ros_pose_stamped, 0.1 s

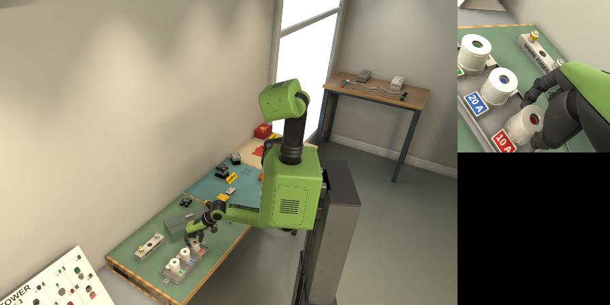R 399 -173 56, 0 0 -100, 100 -6 0, 12, tips -1 28 124, 31 64 125, 7 45 69, -10 42 61. Base. Camera 159 895 1219, 8 -84 -53, -99 -10 2
pose: {position: {x: 0.3992, y: -0.1734, z: 0.0559}, orientation: {x: -0.726, y: -0.687, z: -0.001, w: 0.000}}
gripper: {position: 0.0120}
thumb: {thumb_x: -0.0006, thumb_y: 0.0275, thumb_z: 0.1242}
index: {index_x: 0.0313, index_y: 0.0645, index_z: 0.1252}
middle: {middle_x: 0.0065, middle_y: 0.0447, middle_z: 0.0694}
ring: {ring_x: -0.0099, ring_y: 0.0419, ring_z: 0.0614}
base: {forward: 0.0000, left: 0.0000, turn_left: 0.000}

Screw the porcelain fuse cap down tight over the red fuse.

pose: {position: {x: 0.3988, y: -0.1736, z: 0.0561}, orientation: {x: -0.727, y: -0.686, z: 0.000, w: 0.000}}
gripper: {position: 0.0000}
thumb: {thumb_x: 0.0154, thumb_y: 0.0405, thumb_z: 0.1212}
index: {index_x: 0.0213, index_y: 0.0505, index_z: 0.1192}
middle: {middle_x: 0.0065, middle_y: 0.0447, middle_z: 0.0695}
ring: {ring_x: -0.0099, ring_y: 0.0418, ring_z: 0.0615}
base: {forward: -0.0001, left: 0.0000, turn_left: 0.000}
